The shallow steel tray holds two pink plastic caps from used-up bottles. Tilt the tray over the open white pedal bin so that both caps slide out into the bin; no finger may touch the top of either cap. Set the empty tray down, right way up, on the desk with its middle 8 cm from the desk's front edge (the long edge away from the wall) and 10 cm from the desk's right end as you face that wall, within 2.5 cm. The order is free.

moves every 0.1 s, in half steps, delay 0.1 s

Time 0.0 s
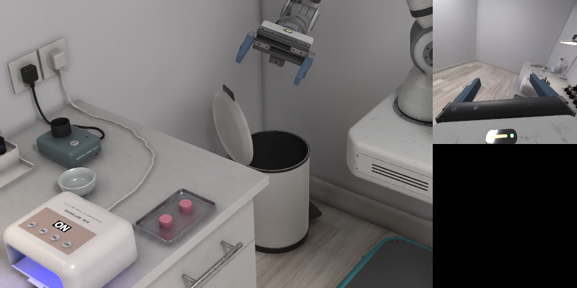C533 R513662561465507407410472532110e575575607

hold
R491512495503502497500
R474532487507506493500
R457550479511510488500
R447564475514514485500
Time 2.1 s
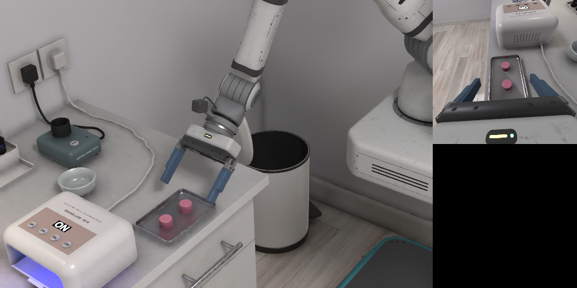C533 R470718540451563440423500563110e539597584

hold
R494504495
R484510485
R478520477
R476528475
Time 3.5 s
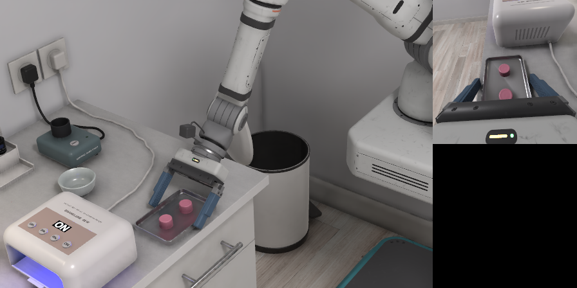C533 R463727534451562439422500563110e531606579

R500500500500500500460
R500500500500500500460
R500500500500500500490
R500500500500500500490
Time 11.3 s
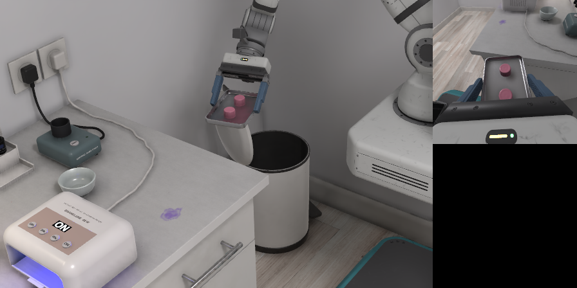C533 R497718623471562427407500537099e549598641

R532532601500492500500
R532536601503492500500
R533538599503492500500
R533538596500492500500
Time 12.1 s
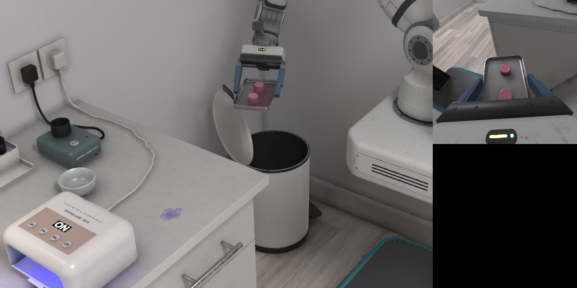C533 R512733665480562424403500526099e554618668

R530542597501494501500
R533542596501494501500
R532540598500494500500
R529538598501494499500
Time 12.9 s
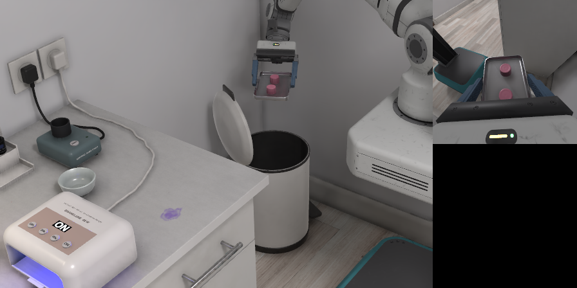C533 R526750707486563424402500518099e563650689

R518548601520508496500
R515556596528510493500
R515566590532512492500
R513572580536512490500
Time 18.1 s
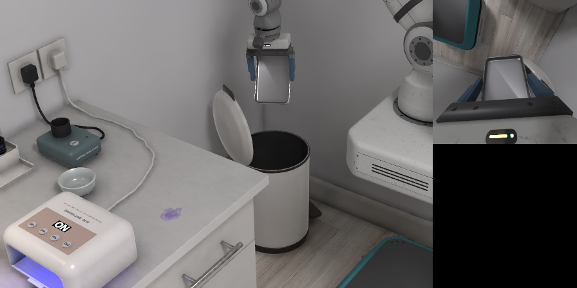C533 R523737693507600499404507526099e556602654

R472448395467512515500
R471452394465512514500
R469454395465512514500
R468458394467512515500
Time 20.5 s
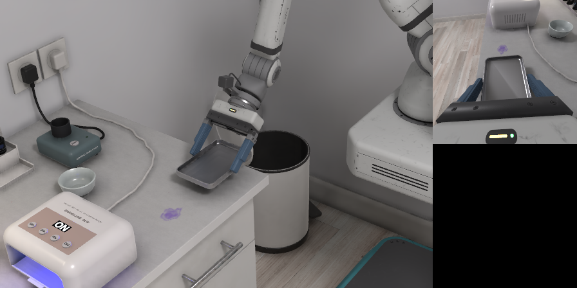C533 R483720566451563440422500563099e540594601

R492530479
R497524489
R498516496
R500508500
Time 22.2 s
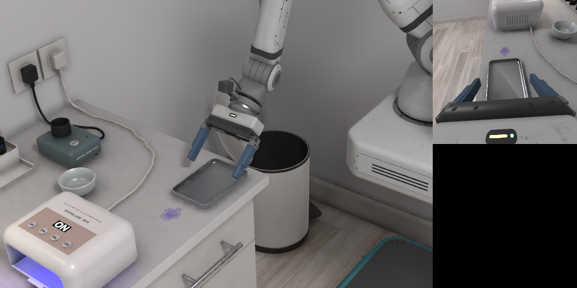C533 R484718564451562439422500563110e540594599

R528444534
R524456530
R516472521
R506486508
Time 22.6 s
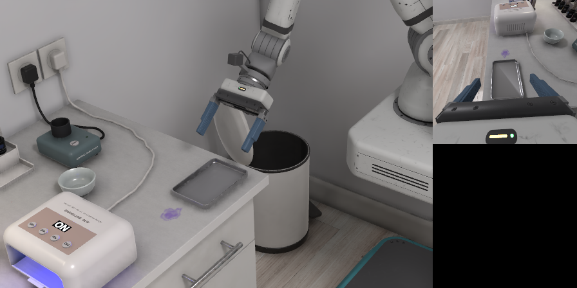C533 R489707571451562439422500563110e553585603

hold
hold
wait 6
R501500501
hold
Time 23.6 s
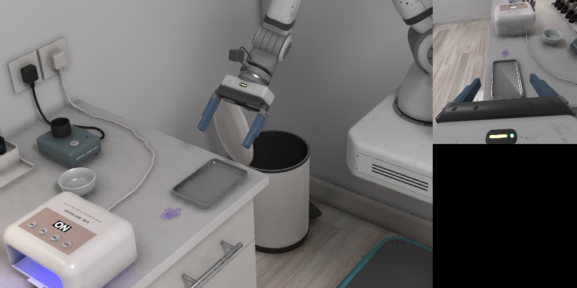C533 R489706571451562439422500563110e555584604

hold
hold
hold
hold
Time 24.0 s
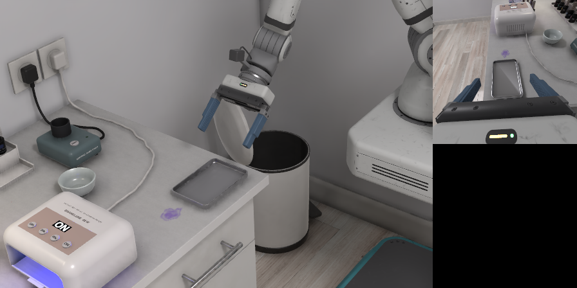C533 R489706571451562439422500563110e555584604

hold
hold
hold
hold
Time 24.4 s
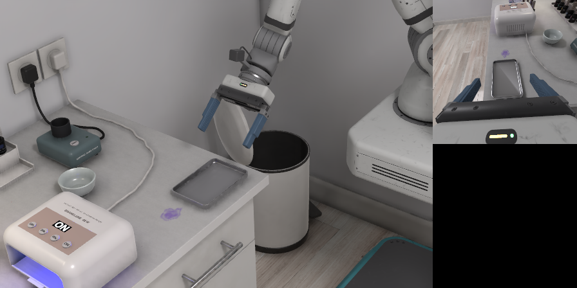C533 R489706571451562439422500563110e555584604

done
